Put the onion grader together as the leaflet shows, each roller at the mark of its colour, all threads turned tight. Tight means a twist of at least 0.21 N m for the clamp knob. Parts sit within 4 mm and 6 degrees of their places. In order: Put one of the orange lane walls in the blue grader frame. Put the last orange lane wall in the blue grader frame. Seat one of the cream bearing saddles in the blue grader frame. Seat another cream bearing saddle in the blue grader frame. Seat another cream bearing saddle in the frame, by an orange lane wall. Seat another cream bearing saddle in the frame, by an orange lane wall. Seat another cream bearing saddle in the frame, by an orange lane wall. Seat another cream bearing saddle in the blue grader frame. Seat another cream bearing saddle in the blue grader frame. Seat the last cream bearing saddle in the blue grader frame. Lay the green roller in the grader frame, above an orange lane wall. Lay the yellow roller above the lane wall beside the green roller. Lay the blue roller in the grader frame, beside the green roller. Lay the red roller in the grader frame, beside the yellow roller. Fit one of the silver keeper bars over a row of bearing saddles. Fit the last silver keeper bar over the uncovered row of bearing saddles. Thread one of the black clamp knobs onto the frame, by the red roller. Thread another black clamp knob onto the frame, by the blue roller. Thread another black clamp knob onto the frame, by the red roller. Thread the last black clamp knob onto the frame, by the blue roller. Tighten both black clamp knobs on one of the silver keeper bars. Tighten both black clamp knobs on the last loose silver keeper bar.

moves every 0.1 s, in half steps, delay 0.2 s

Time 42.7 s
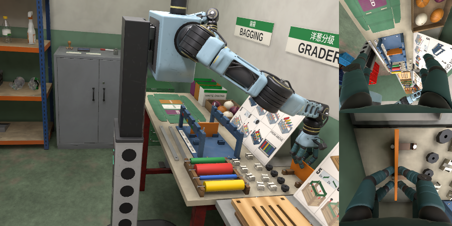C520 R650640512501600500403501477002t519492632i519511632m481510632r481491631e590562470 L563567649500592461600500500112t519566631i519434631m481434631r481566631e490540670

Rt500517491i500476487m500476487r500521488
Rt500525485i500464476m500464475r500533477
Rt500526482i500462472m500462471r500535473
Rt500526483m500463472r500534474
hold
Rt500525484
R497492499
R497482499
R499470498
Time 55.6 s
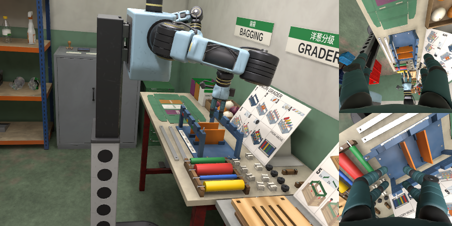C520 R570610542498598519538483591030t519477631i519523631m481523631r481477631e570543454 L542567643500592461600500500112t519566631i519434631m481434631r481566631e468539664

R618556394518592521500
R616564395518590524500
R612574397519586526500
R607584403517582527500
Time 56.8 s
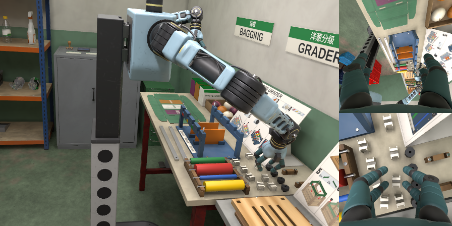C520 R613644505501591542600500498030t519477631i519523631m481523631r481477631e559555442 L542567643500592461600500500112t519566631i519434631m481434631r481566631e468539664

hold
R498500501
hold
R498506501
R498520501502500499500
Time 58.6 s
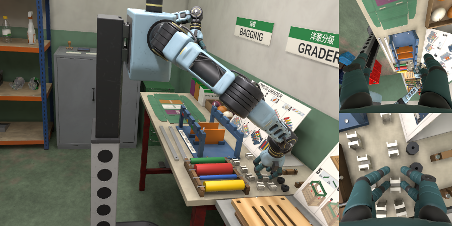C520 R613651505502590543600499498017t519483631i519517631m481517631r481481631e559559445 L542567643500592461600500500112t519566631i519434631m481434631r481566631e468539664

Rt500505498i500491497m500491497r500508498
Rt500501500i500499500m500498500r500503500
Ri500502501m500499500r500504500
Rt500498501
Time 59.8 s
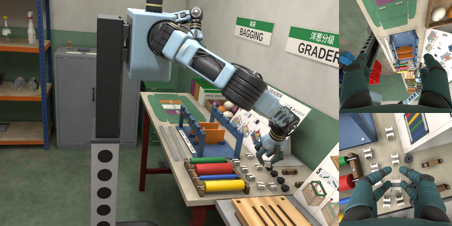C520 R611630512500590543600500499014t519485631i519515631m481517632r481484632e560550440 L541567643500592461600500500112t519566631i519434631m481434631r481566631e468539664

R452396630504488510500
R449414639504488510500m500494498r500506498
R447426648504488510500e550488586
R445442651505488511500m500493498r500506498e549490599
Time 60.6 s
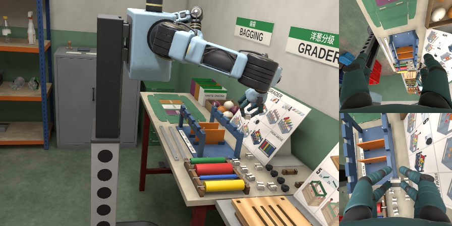C520 R595604558485588545599511513014t519485631i519515631m481517631r481484632e573544464 L542567643500592461600500500112t519566631i519434631m481434631r481566631e468539664

R444516657506488510500m500492497
R449538639507490507500e488532638
R457556615506492506500e477532617
R470562576m500492497e476534584
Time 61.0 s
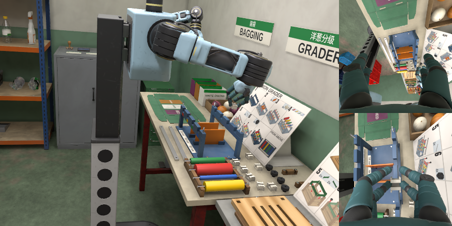C520 R586606584476586545597516520014t519485631i519515631m481517631r481484631e575548487 L542567643500592461600500500112t519566631i519434631m481434631r481566631e468539664

R482560542503498501500m500491497r500508497e477534553
R492544517e484524527
R498528504
R499514498502500499500
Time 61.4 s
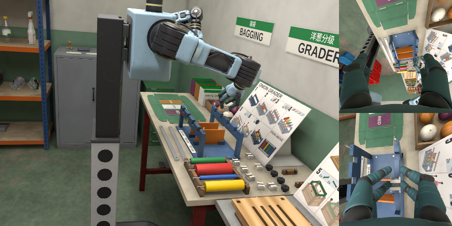C520 R583615595474585546596518523014t519485631i519515631m481516631r481484631e571553499 L541567643500592461600500500112t519566631i519434631m481434631r481566631e468539664

Rr500509497
hold
Rm500491497
Rm500490497
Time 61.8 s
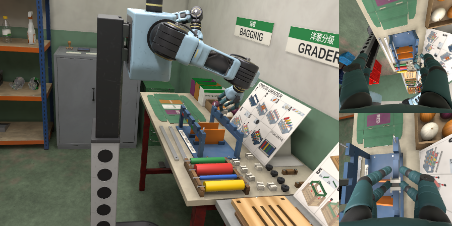C520 R583617595474585547596517523014t519485631i519515631m481516631r481484631e571554499 L542567643500592461600500500112t519566631i519434631m481434631r481566631e468539664

Rr500510497
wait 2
R498504497503500501500m500490497
R500508496
R498508494503498501500r500511497
R498506494
R496504493m500489497
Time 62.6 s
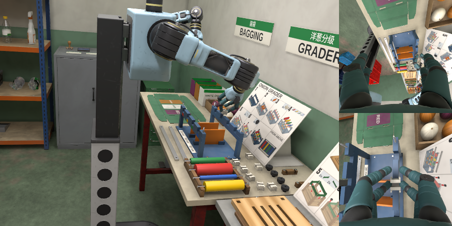C520 R583618595473584547596517523014t519485631i519515631m481516631r481484631e570555499 L542567643500592461600500500112t519566631i519434631m481434631r481566631e468539664

R497504495497500499500
R496502498492500498500m500489496
R496502500483500496500
R494502502486498493500m500489496r500511496
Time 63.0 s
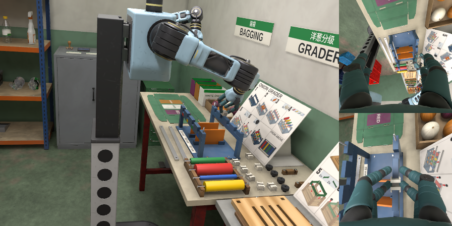C520 R583619594473584547596517524014t519485631i519515631m481516632r481484632e570555499 L542567643500592461600500500112t519566631i519434631m481434631r481566631e468539664

R492502503490498488500m500489496
R492502498497500481500
R491504496503500475500m500488495
R491504496503500479500r500512495
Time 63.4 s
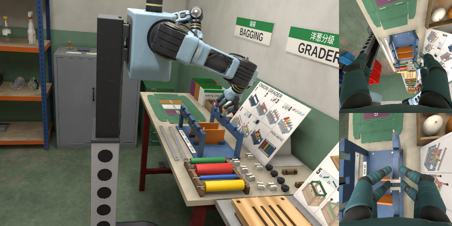C520 R582620595478589540596513523014t519485631i519515631m481516632r481484632e570553502 L542567643500592461600500500112t519566631i519434631m481434631r481566631e468539664

hold
hold
hold
hold
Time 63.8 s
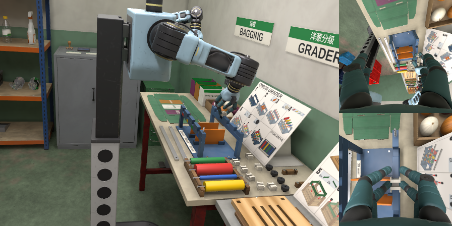C520 R581621595486590541597504523014t519485631i519515631m481516631r481484631e571552500 L541567643500592461600500500112t519566631i519434631m481434631r481566631e468539664

R498498497m500488495r500512495
hold
hold
R498506497502500499500r500513495
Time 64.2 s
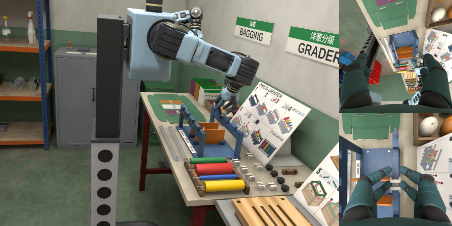C520 R581621595487590541597504523014t519485631i519515631m481516631r481484631e571552500 L542567643500592461600500500112t519566631i519434631m481434631r481566631e468539664

R498514497503500498500
R498520497505500497500
R498520497
R498514497m500487495
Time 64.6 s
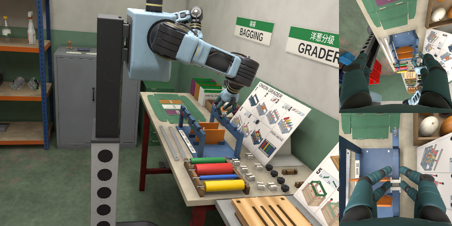C520 R581622595487590542597503523014t519485631i519515631m481516631r481484631e571553499 L541567643500592461600500500112t519566631i519434631m481434631r481566631e468539664

hold
hold
hold
hold
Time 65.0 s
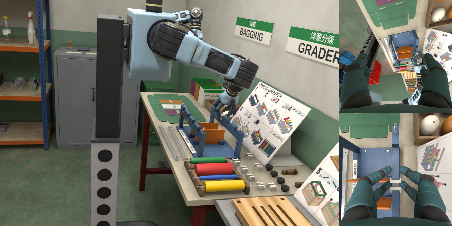C520 R581624595488589543597502523014t519485631i519515631m481516631r481484631e571554499 L542567643500592461600500500112t519566631i519434631m481434631r481566631e468539664

Rt500492500i500508500m500495496r500505496
Rm500497496r500503496
Rm500498497r500502497
Rm500499498r500501498
Rm500500499r500500499
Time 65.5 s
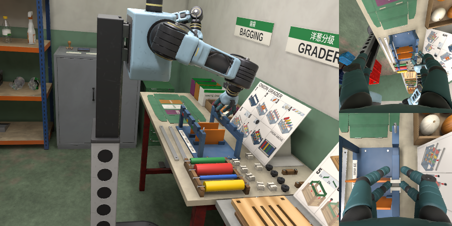C520 R581624595488589543597502523027t519478631i519521631m481517629r481483629e571554499 L542567643500592461600500500112t519566631i519434631m481434631r481566631e468539664

Rm500501500r500499500
Rm500502500r500498500
Rm500502501r500498501
Rm500503501r500497501
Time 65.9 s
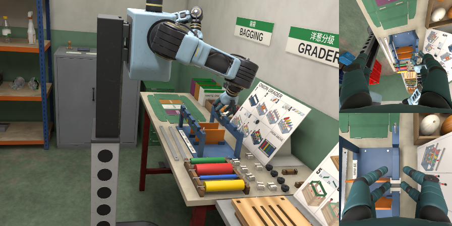C520 R581624595488589543597502523030t519477631i519523631m481518629r481482629e571554499 L542567643500592461600500500112t519566631i519434631m481434631r481566631e468539664

Rm500504502r500496502
R498490497
R498472497r500497501e507480496
R500454488
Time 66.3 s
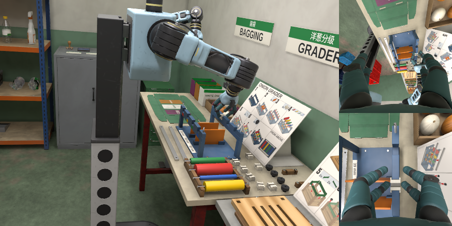C520 R581624595488589543597502523030t519477631i519523631m481522630r481479630e571554499 L542567643500592461600500500112t519566631i519434631m481434631r481566631e468539664

R503440472500502500500
R507432441m500501500
R515428405499504498500
R521432373499504498500e517456375
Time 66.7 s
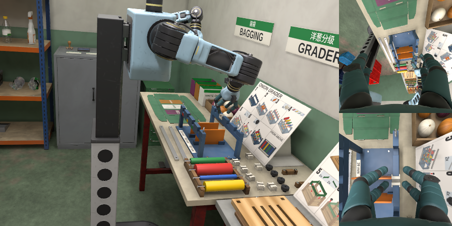C520 R582616591489589543597502522030t519477631i519523631m481522631r481477631e574549493 L541567644500592461600500500112t519566631i519434631m481434631r481566631e468539664

R524442352499506498500e506458361
R525456342e491466356
R524472337498504501500e476478359
R526492336497504499500e462488363
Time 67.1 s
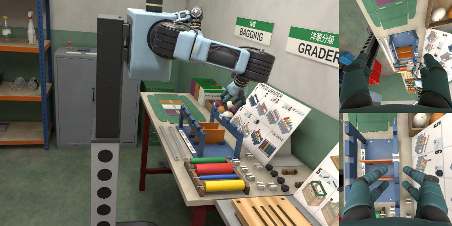C520 R586606569491590544598500519030t519477631i519523631m481523631r481477631e575542471 L542567643500592461600500500112t519566631i519434631m481434631r481566631e468539664

R526512336497506499500e450494370
R527538341497506499500e444506386
R525564349e442512402
R521592366498504501500
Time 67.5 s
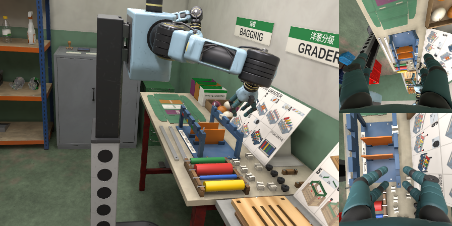C520 R590606543493590543599499516030t519477631i519523631m481523631r481477631e568541449 L541567643500592461600500500112t519566631i519434631m481434631r481566631e468539664

R518616387497504499500
R512634414
R509640440497502499500
R504628462
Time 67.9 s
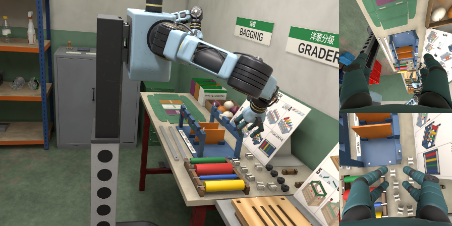C520 R594624523494590543599500514030t519477631i519523631m481523631r481477631e560546439 L541567643500592461600500500112t519566631i519434631m481434631r481566631e468540664

R500606478e502540522
R498572489e506526520
R498540497
hold
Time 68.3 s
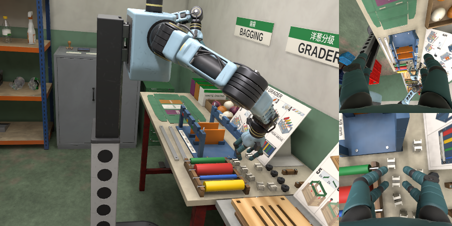C520 R595642518494590542599500514030t519477631i519523631m481523631r481477631e560553442 L542567643500592461600500500112t519566631i519434631m481434631r481566631e468539664

hold
hold
hold
hold
hold
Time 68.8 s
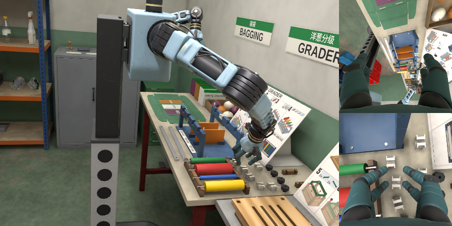C520 R595645519494590542599500514030t519477631i519523631m481523631r481477631e560553442 L542567643500592461600500500112t519566631i519434631m481434631r481566631e468540664

R500498500
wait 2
R501510497
R502522499500502500500
R502532499
R499532498
R499522498
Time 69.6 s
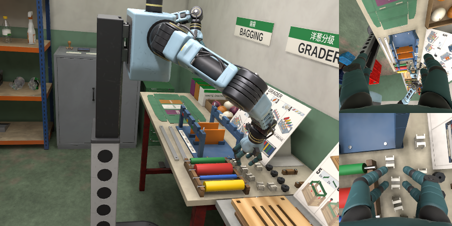C520 R595647519494590542599500513030t519477631i519523631m481523631r481477631e561555444 L542567643500592461600500500112t519566631i519434631m481434631r481566631e468540664

hold
hold
hold
R497500499
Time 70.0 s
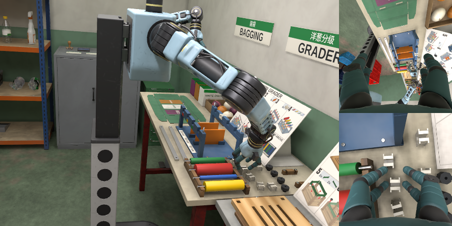C520 R595650519495590542599500513030t519477631i519523631m481523631r481477631e561557445 L542567643500592461600500500112t519566631i519434631m481434631r481566631e468540664

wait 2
Rt500505500i500495500m500495500r500504500
hold
Rt500505500i500495500r500504500
Rt500504500i500495500m500495500r500504500
Rt500503500r500504500
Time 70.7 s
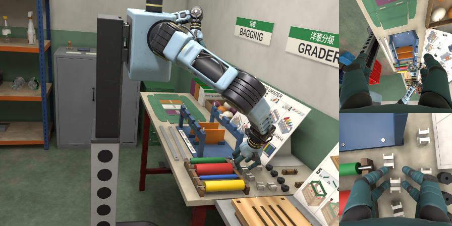C520 R595650519495590542599500513021t519482631i519519631m481519631r481480631e561557445 L542567643500592461600500500112t519566631i519434631m481434631r481566631e468540664

Rt500503499i500495499m500495499r500504499
Rt500507497i500490496m500490496r500510496
Rt500509496i500485494m500485494r500515494
Rt500507497i500489495m500487494r500514495
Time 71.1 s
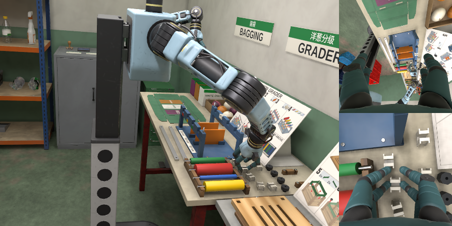C520 R595650519495590542599500513013t519485631i519515631m481517631r481482631e561557445 L542567643500592461600500500112t519566631i519434631m481434631r481566631e468540664

Rt500502499i500495498m500488495r500512496
R499494498t500493503i500510504m500500501r500501501
R497472499
R497440502r500502501
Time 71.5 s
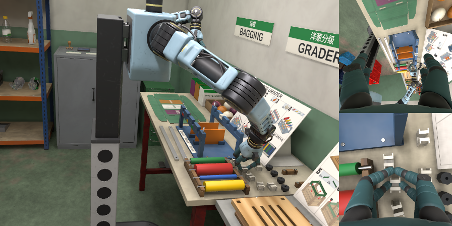C520 R595650519495590542599500513000t519491628i519505627m481515630r481483630e561557445 L542567643500592461600500500112t519566631i519434631m481434631r481566631e468540664

R490400511t500498501r500503500
R483370522501498502500m500498500e499442472
R469356541m500497500r500503500
R456356561500498504500r500503499
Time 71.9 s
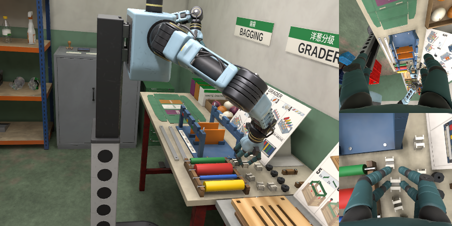C520 R594640520495590542599499513013t519485631i519514631m481517632r481483632e560550440 L542567643500592461600500500112t519566631i519434631m481434631r481566631e468539664

R440370581502496506500m500496499r500504499
R431386596501496509500
R421406610502496511500e542476554
R414422621504496510500m500496498e548482571
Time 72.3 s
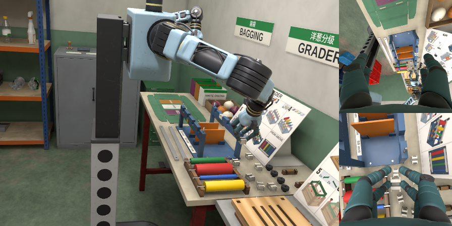C520 R587617530493590543599501514014t519485631i519515631m481517632r481484632e562543441 L541567643500592461600500500112t519566631i519434631m481434631r481566631e468539664

R408440630504494510500m500495498r500504498e552488593
R405454634504494510500r500505498e550496608
R402470636504494510500m500495498e544504621
R400482637505496508500e535510632
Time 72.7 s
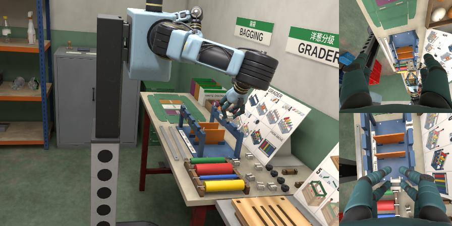C520 R574605551487589543598507517014t519485631i519515631m481517632r481483632e571541455 L542567643500592461600500500112t519566631i519434631m481434631r481566631e468539664

R398494638505496508500m500494498
R400504640505496508500
R400518637506496510500r500506498
R404532635506496510500e482538642
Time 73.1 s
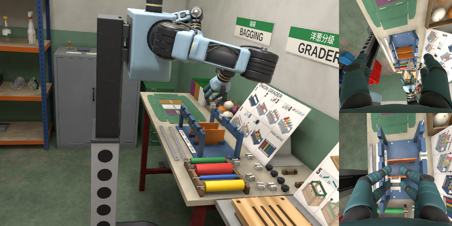C520 R556602577480588544597512520014t519485631i519515631m481517631r481484632e576543477 L542567643500592461600500500112t519566631i519434631m481434631r481566631e468539664

R410548624505496508500e470542631
R421560607504496507500m500493498e460546616
R442562577505498504500e463542583
R465558546
